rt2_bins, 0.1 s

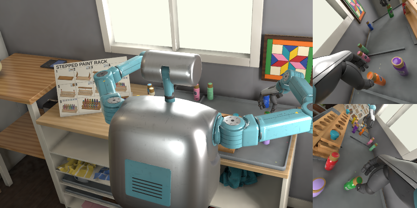R 575 -294 132, -1 0 -100, 50 87 0, 39, tips 15 20 124, 24 74 126, 7 74 125. L 652 241 128, 0 0 -100, -64 77 0, 39, tips 15 -20 125, 24 -74 125, 6 -74 126. Base. Camera -887 -479 1082, 75 40 -53, 41 -91 -10

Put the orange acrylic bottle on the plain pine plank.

0 128 128 128 128 128 128 152 128 128 128 128 128 128 128 128 128 128 128 128 128 128 128 152 128 128 128 128 128 128 128 128 128 128 128 128
